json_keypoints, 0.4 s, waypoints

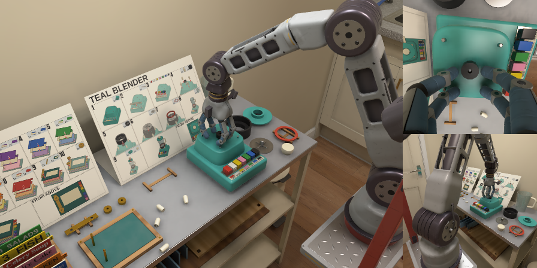R 809 165 119, -1 -2 -100, -99 -10 1, 33, tips 18 -24 147, 18 25 147, -18 24 147, -18 -24 146. Base. Camera 139 881 924, 56 -54 -63, -68 -73 2
{"arm": {"points": [809.7, 166.8, 239.0, 835.4, 167.5, 118.8, 782.6, 162.2, 119.2], "thumb": [18.2, -24.4, 147.1], "index": [18.4, 24.6, 146.8], "middle": [-18.4, 24.0, 146.5], "ring": [-18.4, -24.4, 146.5]}, "base": [0.0, 0.0, 0.000]}

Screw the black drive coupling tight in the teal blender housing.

{"arm": {"points": [819.1, 164.1, 238.8, 830.9, 157.1, 118.7, 804.3, 168.3, 118.9], "thumb": [18.2, -15.4, 146.1], "index": [18.4, 15.9, 145.8], "middle": [-18.4, 16.0, 145.5], "ring": [-18.4, -15.9, 145.5]}, "base": [0.1, 0.0, 0.000]}
